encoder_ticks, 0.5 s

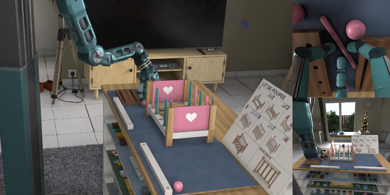R joints -49 16 76 -36 -75 -113, 407 278 29, 0 0 -100, -97 24 0, 27, tips 0 -22 152, 19 11 153, -19 11 153. Torso joints 745. Base. Camera 466 -1671 795, -3 93 -36, 100 5 4
1493,2234,2907,1635,1200,767,27,0,-22,152,19,11,153,-19,11,153,745,0,0,2048

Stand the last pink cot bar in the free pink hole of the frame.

1493,2237,2881,1631,1218,781,27,0,-22,152,19,11,153,-18,11,153,745,0,0,2048
